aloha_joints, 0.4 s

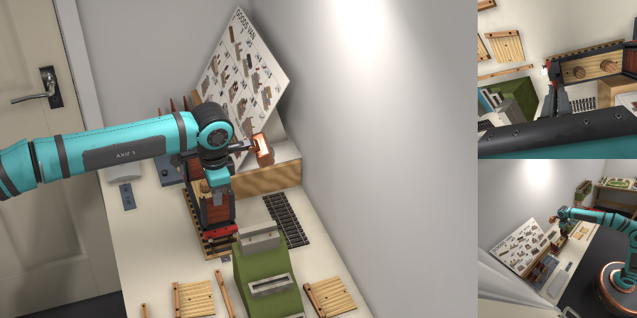R joints 8 14 80 0 86 4, 794 -103 167, 0 0 -100, 21 98 0, 4. Base. Camera 353 -1095 1243, 34 67 -66, 87 -48 -4
[0.141, 0.244, 1.393, 0.002, 1.505, 0.071, 0.04, 0.000, 0.000, 0.000]

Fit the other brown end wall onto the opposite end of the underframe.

[0.138, 0.243, 1.396, 0.002, 1.502, 0.074, 0.00, 0.000, 0.000, 0.000]
